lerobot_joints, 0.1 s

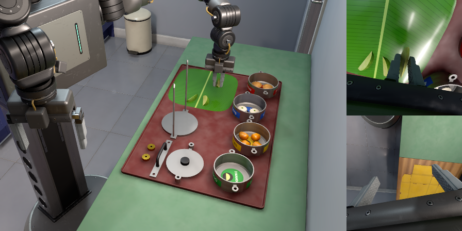R joints 147 30 -125 117 -66 41 -139, 439 -240 363, 1 0 -100, 76 65 0, 110. L joints 102 81 -118 111 -74 -4 54, 365 540 60, 1 0 -100, 90 43 1, 17. Torso joints 739. Base. Camera 950 -485 867, -48 60 -64, 78 63 1
{"right_j1.pos": 147.1, "right_j2.pos": 30.0, "right_j3.pos": -125.5, "right_j4.pos": 117.3, "right_j5.pos": -65.6, "right_j6.pos": 40.9, "right_j7.pos": -139.4, "right_grip.pos": 100, "left_j1.pos": 102.4, "left_j2.pos": 80.9, "left_j3.pos": -117.9, "left_j4.pos": 110.9, "left_j5.pos": -74.3, "left_j6.pos": -3.9, "left_j7.pos": 54.3, "left_grip.pos": 15, "t1.pos": 739.3, "forward.pos": 0.0, "left.pos": 0.0, "turn_left.pos": 0.0}

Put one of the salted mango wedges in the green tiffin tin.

{"right_j1.pos": 147.2, "right_j2.pos": 30.0, "right_j3.pos": -125.5, "right_j4.pos": 117.3, "right_j5.pos": -65.7, "right_j6.pos": 41.1, "right_j7.pos": -139.5, "right_grip.pos": 100, "left_j1.pos": 104.2, "left_j2.pos": 72.6, "left_j3.pos": -119.3, "left_j4.pos": 111.1, "left_j5.pos": -73.7, "left_j6.pos": -1.6, "left_j7.pos": 60.0, "left_grip.pos": 14, "t1.pos": 737.7, "forward.pos": 0.0, "left.pos": 0.0, "turn_left.pos": 0.0}
